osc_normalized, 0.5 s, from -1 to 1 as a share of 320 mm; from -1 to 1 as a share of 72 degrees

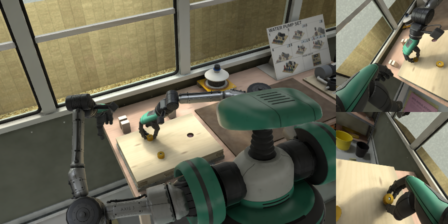R 543 212 70, 1 1 -100, 59 81 1, 19, tips 13 28 124, 25 63 126, 6 60 124, -10 42 56, -22 42 51. L 470 391 229, 0 0 -100, -87 49 0, 70, tips 15 -4 124, 21 -89 126, 4 -90 125, -13 -90 122, -28 -92 108. Base. Camera -434 434 950, 76 -24 -60, -34 -94 -6

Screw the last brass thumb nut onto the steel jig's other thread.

[-0.003, 0.000, -0.003, -0.005, 0.004, -0.289, 0.92, 0.004, -0.011, 0.008, 0.000, 0.004, 0.003, 0.001, 0.004, 0.003, 0.000, 0.000, 0.000, 0.000, 0.000, 0.000, 0.000, 0.000, 0.000, 0.000, 0.000, 0.000, -0.47, 0.000, 0.000, 0.000, 0.000, 0.000, 0.000, 0.000, 0.000, 0.000, 0.000, 0.000, 0.000, 0.000, 0.000, 0.000, 0.000, 0.000, 0.000]
